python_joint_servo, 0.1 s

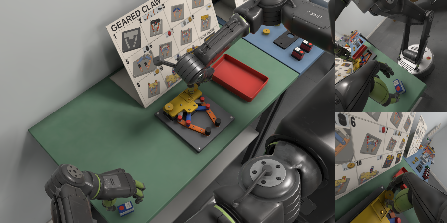R joints 83 9 -104 93 66 -109 152, 448 -58 64, -1 -1 -100, 39 -92 0, 20, tips 14 28 124, 24 63 125, 6 64 125, -10 43 56, -22 42 51. L joints 69 83 -90 103 121 -75 -101, 306 362 62, -2 0 -100, 35 94 0, 50, tips 15 -14 124, 24 -79 125, 6 -79 125, -10 -40 66, -21 -39 60. Torso joints 380. Base. Camera 16 492 915, 40 -40 -82, -70 -71 0
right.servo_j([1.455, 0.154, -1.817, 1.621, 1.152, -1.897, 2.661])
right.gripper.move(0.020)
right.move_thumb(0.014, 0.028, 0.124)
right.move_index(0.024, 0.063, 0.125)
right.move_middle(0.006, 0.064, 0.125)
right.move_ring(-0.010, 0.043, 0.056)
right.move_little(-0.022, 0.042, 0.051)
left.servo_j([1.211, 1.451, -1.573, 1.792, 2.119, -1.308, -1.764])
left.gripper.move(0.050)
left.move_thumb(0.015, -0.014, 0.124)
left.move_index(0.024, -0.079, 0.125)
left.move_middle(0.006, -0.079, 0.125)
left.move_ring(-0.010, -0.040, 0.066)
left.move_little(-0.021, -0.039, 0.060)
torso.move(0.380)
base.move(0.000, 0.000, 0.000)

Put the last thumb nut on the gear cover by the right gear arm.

right.servo_j([1.519, 0.210, -1.884, 1.765, 1.063, -1.787, 2.488])
right.gripper.move(0.026)
right.move_thumb(0.014, 0.024, 0.124)
right.move_index(0.024, 0.067, 0.126)
right.move_middle(0.006, 0.068, 0.125)
right.move_little(-0.021, 0.042, 0.051)
left.servo_j([1.213, 1.453, -1.572, 1.795, 2.119, -1.310, -1.762])
left.move_index(0.023, -0.079, 0.125)
torso.move(0.379)
